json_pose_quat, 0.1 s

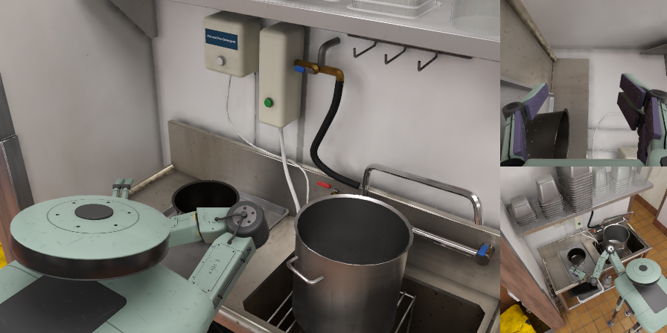R 556 420 183, 83 56 -3, 2 2 100, 92. Camera -293 -601 1035, 71 49 -51, 57 -82 0
{"arm": {"position": [0.556, 0.420, 0.183], "rotation": [0.329, 0.336, 0.634, 0.614], "gripper": 0.092}}

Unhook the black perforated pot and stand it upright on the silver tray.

{"done": true}
